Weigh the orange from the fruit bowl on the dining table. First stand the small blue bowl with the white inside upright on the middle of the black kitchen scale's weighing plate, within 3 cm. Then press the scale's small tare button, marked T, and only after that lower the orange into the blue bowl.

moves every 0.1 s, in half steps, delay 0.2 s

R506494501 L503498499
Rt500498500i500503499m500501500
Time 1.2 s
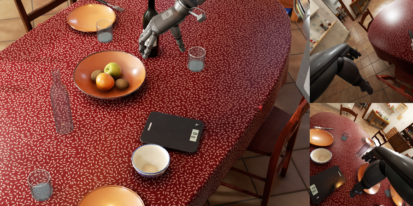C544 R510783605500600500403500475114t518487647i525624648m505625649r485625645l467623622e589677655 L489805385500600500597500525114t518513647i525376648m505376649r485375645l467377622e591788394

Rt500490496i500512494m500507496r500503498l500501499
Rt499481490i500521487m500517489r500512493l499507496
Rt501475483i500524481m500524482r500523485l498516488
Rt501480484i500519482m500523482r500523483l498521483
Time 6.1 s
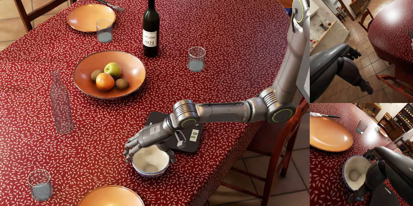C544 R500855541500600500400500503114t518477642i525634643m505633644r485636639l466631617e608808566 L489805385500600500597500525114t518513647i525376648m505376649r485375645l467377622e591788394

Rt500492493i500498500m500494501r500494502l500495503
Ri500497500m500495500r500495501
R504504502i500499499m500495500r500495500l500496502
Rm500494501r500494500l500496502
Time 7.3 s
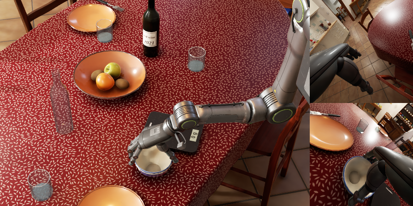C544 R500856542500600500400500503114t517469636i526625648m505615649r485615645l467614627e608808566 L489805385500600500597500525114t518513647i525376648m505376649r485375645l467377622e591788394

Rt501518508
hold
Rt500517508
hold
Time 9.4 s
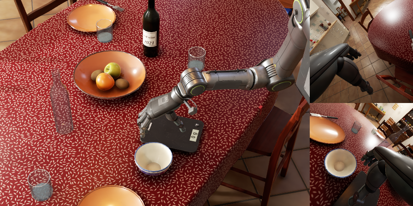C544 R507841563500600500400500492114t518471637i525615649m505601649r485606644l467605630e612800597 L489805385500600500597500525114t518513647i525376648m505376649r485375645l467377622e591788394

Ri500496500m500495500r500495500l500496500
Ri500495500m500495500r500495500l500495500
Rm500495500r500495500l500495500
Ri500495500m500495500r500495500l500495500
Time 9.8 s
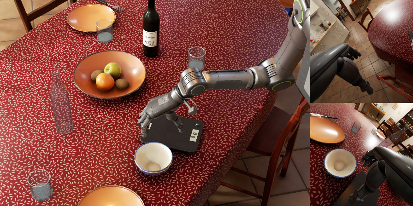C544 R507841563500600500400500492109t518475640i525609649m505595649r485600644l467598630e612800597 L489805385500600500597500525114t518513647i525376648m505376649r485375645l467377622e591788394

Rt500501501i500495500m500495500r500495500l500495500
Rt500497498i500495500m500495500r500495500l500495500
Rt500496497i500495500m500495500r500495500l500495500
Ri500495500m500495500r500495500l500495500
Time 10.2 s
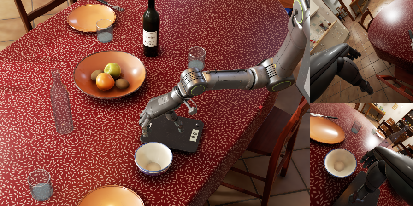C544 R507841563500600500400500492102t518476640i525603649m505588649r485593645l467591630e612800597 L489805385500600500597500525114t518513647i525376648m505376649r485375645l467377622e591788394

Ri500495500m500495500r500495500l500495500
Ri500495500m500495500r500495500l500495500
Ri500495500m500495500r500495500l500495500
Ri500495500m500495500r500495500l500495500
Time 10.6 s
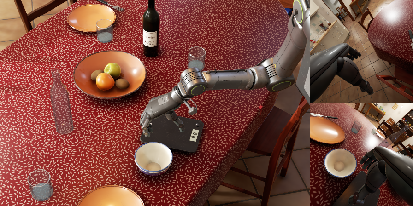C544 R507841563500600500400500492100t518472637i525596649m505582649r485587645l467585630e612800597 L489805385500600500597500525114t518513647i525376648m505376649r485375645l467377622e591788394

Ri500495500m500495500r500495500l500495500
Ri500495500m500495500r500495500l500495500
Ri500495500m500495500r500495500l500495500
Ri500495500m500495500r500495500l500495500
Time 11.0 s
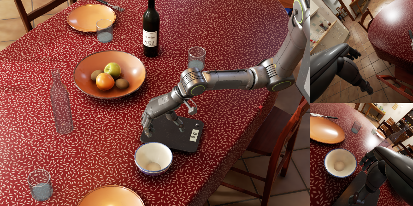C544 R507841563500600500400500492093t518472637i525590649m505576649r485580645l467578630e612800597 L489805385500600500597500525114t518513647i525376648m505376649r485375645l467377622e591788394

Ri500495500m500494500r500495500l501495500
Ri500495500m500494500r500495500l501495500
Ri500495500m500494500r500495500l500495500
Ri500495500m500494500r500495500l500495500
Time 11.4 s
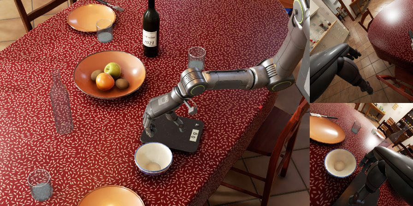C544 R507841563500600500400500492087t518472637i525584649m505569649r485574645l467572630e612800597 L489805385500600500597500525114t518513647i525376648m505376649r485375645l467377622e591788394

Ri500495500r500495500l500495500
Ri500495500r500495500
Ri500495500r500495500
Ri500494500r500495500
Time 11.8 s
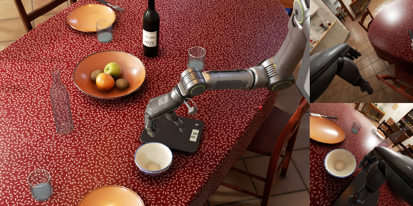C544 R507841563500600500400500492080t518472637i525577649m505562650r485568645l467565630e612800597 L489805385500600500597500525114t518513647i525376648m505376649r485375645l467377622e591788394

Ri500494500
Ri500494500
Ri500494500
Ri500494500
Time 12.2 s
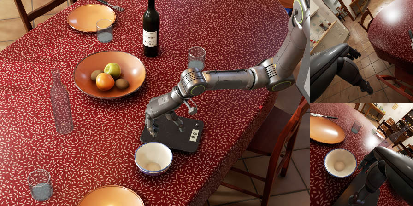C544 R507841563500600500400500492076t518472637i525570649m505561649r485562645l467563630e612800597 L489805385500600500597500525114t518513647i525376648m505376649r485375645l467377622e591788394

hold
Rt500508504i500496498m500498499
Rt500502502i500497500m500500499
Rt500503503
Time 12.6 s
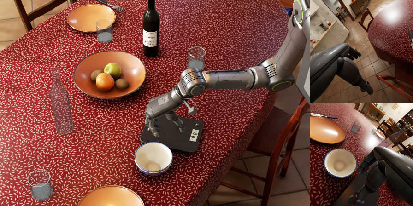C544 R507841563500600500400500492073t518472637i525563650m505561649r485561645l467563630e612800597 L489805385500600500597500525114t518513647i525376648m505376649r485375645l467377622e591788394

Rt500499500i500499500m500501500
Rt500498499
Rt500497498
hold
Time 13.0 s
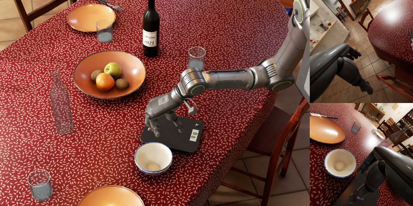C544 R507841563500600500400500492067t518476640i525560650m505561649r485561645l467563630e612800597 L489805385500600500597500525114t518513647i525376648m505376649r485375645l467377622e591788394

Rt500496498i500499500
Rt500504501i500495498m500498499
Rt500511504i499491496m500496498
Rt500514506i499491496m500495498
Rt500511504
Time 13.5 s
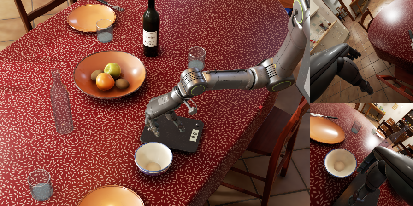C544 R507841563500600500400500492070t518472638i525559649m505561648r485561645l467563630e612800597 L489805385500600500597500525114t518513647i525376648m505376649r485375645l467377622e591788394

Rt500507502i500498499
hold
hold
hold
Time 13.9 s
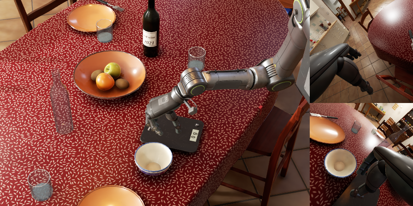C544 R507841563500600500400500492048t518488644i524550645m505556647r485561645l467563630e612800597 L489805385500600500597500525114t518513647i525376648m505376649r485375645l467377622e591788394

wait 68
R498498477i500501501r500501500l500501500
R492498452t500496499i501519506m499518505r498517503l496516503
R486496422t500489496i502557506m499555504r498552501l494546498
R484496408t500485494i501580494m500577493r499569493l498560488
R486496413t500487495m501557490r502558487l503552480
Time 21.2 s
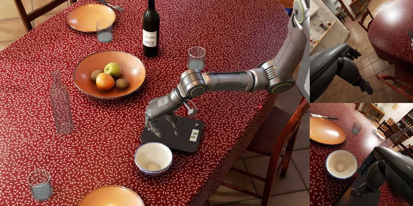C544 R506841560500600499400500492051t518488644i524555647m505560648r485566646l466568631e612802593 L489804385500600500597500525114t518513647i525376648m505376649r485375645l467377622e591788394

R490496433t500503502i499515496m501512496r502504498l505511496
R496496462t500518509i500489505m500487505r501487504
Rt500517508i500489506m500489505r500490505l501493505
R501498498500500500500t500508504i500501502m500501502r500503501l501500500
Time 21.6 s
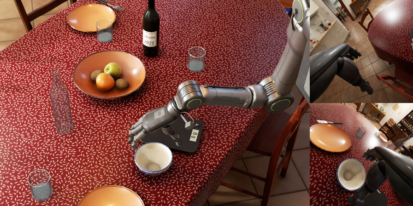C544 R504841546500600500400500492114t518475639i525630643m505631644r485632639l465629618e609806576 L489805385500600500597500525114t518513647i525376648m505376649r485375645l467377622e591788394

Rt500496499i500508498m500508499r500508499l500505497
Rt500491497i500509496m500510497r500509497l501504497
Rt500489494i500511494m500511495r500511495l501505497
Rt500489494i500511494m500511494r500509495l500510493
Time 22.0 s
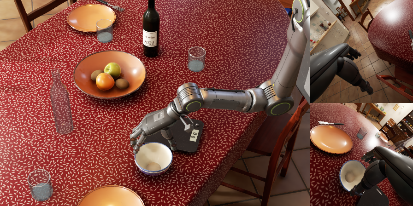C544 R503841544500600500400500492114t518489647i525623648m505623649r485624644l467622623e608807574 L489804385500600500597500525114t518513647i525376648m505376649r485375645l467377622e591788394

Rt499489493i500511493m500511493r500508494l499515489
Rt498489494i500510493m500510493r500508494
Rt500492496m500507495r500509494
Ri500504497l499505496
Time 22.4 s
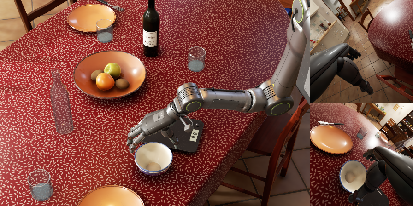C544 R503841544500600500400500492114t518475640i525637641m505637642r485636638l467632616e608807574 L489805385500600500597500525114t518513647i525376648m505376649r485375645l467377622e591788394

Rt501499499m500501499
hold
hold
hold
hold
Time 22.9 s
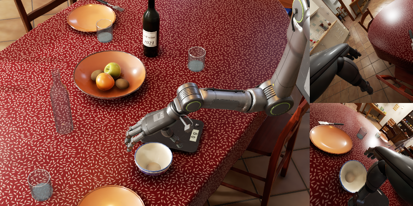C544 R503841544500600500400500492114t518468636i525644636m505644636r485645632l466639610e608807574 L489805385500600500597500525114t518513647i525376648m505376649r485375645l467377622e591788394

R504498500
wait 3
R502516501
R500538500
R502558501
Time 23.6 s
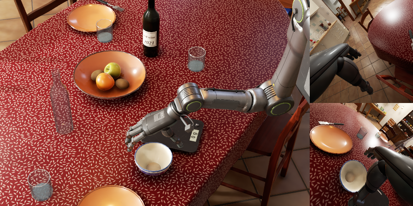C544 R504841544500600500400500492114t518468636i525644636m505644636r485645632l466639610e608807574 L489805385500600500597500525114t518513647i525376648m505376649r485375645l467377622e591788394

R502566501
R502560501
R502548501
R503528499
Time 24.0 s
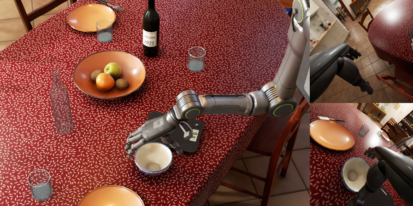C544 R503851544500600500400500492114t518468636i525644636m505644636r485645632l466639610e610807572 L489805385500600500597500525114t518513647i525376648m505376649r485375645l467377622e591788394

R503512499
hold
Rt500502501i500497502m500498502r500498502l500497502
Rt500505503i500494505m500495504r500494504l500494505
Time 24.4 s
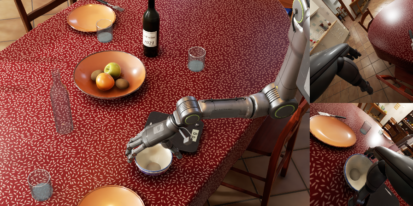C544 R503856544500600500400500492114t518468636i525644636m505644636r485645632l466639610e611808571 L489805385500600500597500525114t518513647i525376648m505376649r485375645l467377622e591788394

Rt500505503i500494504m500495504r500494504l500494505
Ri500494504m500494504r500494504l500495504
Ri500494504m500494504r500495503l499495503
Rt500501501m500495504r500496503l499493504
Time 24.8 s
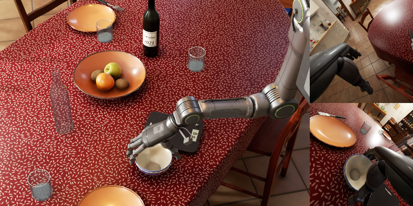C544 R503856544500600500400500492114t517472638i525638640m505639640r485639636l467630617e611808571 L489805385500600500597500525114t518513647i525376648m505376649r485375645l467377622e591788394

Rt500503501i500494503m500495503r500496503l500493504
Rt500505502i500494503m500494503r500496503l500496503
Rt500505503i500499500m500494503r500495503l500499501
Rt501504503m500495503r500495503l500499501
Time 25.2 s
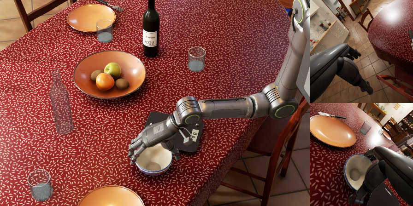C544 R503856544500600500400500492114t517475640i525632644m505632645r485633640l467622622e611808571 L489805385500600500597500525114t518513647i525376648m505376649r485375645l467377622e591788394

Rt501504503m500495503r500495503l500497502
Rt500505503m500499500r500495502l500496502
Rt500505503i500501500r500495501
Rt500508502i500498501m500497500r500498501l500504498
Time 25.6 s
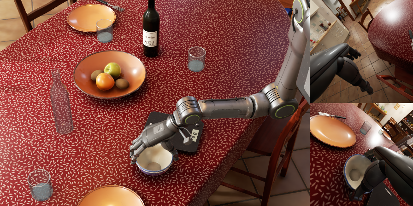C544 R503856544500600500400500492114t518480644i525632644m505627649r485627644l466620624e611808571 L489805385500600500597500525114t518513647i525376648m505376649r485375645l467377622e591788394

Rt501515503i499494502m500493501
R500500500t501521504i499490503m500491502
Rm500490502
Rt499514503i500489504m501489502
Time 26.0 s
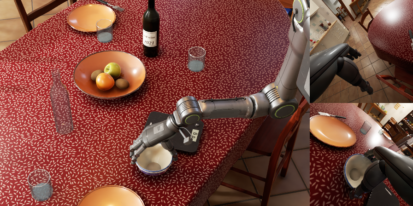C544 R503856544500600500400500492114t519485645i525632644m504628648r485624645l466622623e611808571 L489805385500600500597500525114t518513647i525376648m505376649r485375645l467377622e591788394

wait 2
R502476501500502500500
R503450504500504500500
R508422524500508500500
R516410550500512500500t498515502
R527430586500514500500
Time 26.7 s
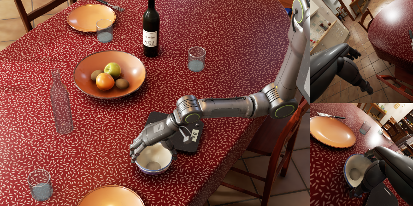C544 R503853544500600500400500493114t519485646i526632644m504628648r485624645l466622623e611808571 L489805385500600500597500525114t518513647i525376648m505376649r485375645l467377622e591788394

R535458612500512500500
R542484629501512498500t497512502i499487504m501487502
R543494632501510498500m501486502r500497500
R541498626500510500500
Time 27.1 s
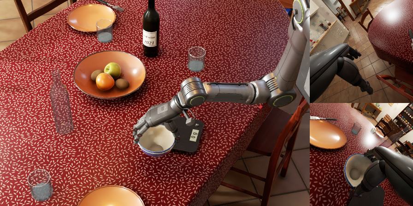C544 R507841556500600500400500501114t519488646i526633643m504629648r485625645l466623623e613804585 L489805385500600500597500525114t518513647i525376648m505376649r485375645l467377622e591788394

R537502618502510501500
R530514594502508501500
R524528569502506501500r500501500
R517540539
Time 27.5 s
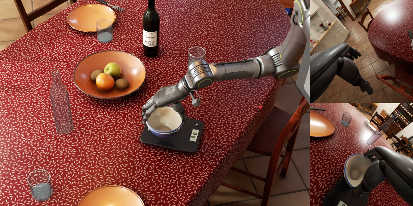C544 R514841579500600500400500507114t518486646i526632644m505629648r485623645l466623623e620794610 L489804385500600500597500525114t518513647i525376648m505376649r485375645l467377622e591788394

R509540518500502500500
R505528504r500498501
hold
hold
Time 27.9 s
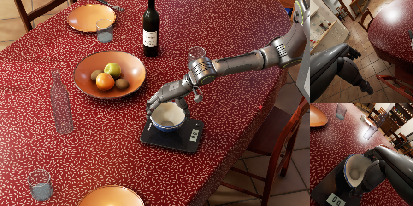C544 R517847588500600500400500510114t518486646i526632644m505629648r485624645l466623623e624790615 L489804385500600500597500525114t518513647i525376648m505376649r485375645l467377622e591787394

hold
R503496499
hold
R503498499t497512502
R503502499
R503506499
